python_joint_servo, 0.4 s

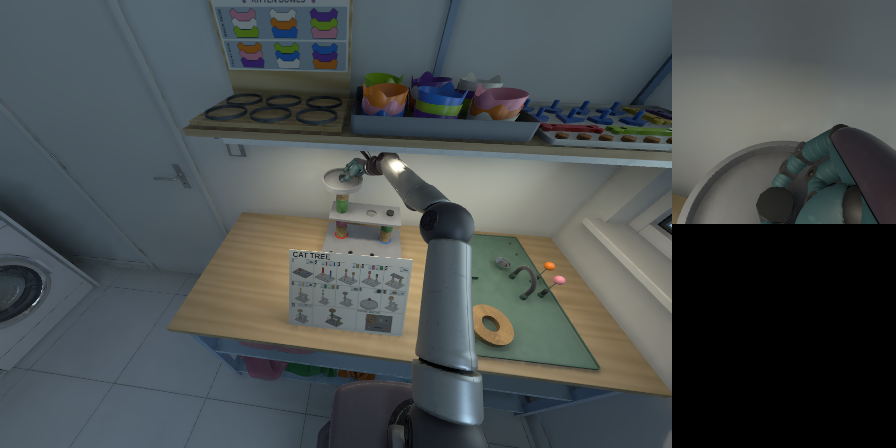R joints 4 63 31 39 11 36 6, 829 219 367, 3 67 -74, 100 2 6, 14, tips 17 26 124, 21 68 125, 6 44 63, -9 41 57, -21 41 52. Torso joints 773. Base. Camera 27 163 863, 72 8 -69, 11 -99 0
arm.servo_j([0.071, 1.094, 0.542, 0.678, 0.187, 0.629, 0.098])
arm.gripper.move(0.014)
arm.move_thumb(0.017, 0.026, 0.124)
arm.move_index(0.021, 0.068, 0.125)
arm.move_middle(0.006, 0.044, 0.063)
arm.move_ring(-0.009, 0.041, 0.057)
arm.move_little(-0.021, 0.041, 0.052)
torso.move(0.773)
base.move(0.000, 0.000, 0.000)

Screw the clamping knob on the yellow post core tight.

arm.servo_j([-0.081, 0.928, 0.232, 0.927, 0.160, 0.342, 0.517])
arm.gripper.move(0.000)
arm.move_thumb(0.021, 0.058, 0.112)
arm.move_index(0.021, 0.037, 0.112)
arm.move_middle(0.006, 0.045, 0.062)
arm.move_ring(-0.010, 0.043, 0.055)
arm.move_little(-0.021, 0.041, 0.051)
base.move(0.000, 0.000, 0.001)
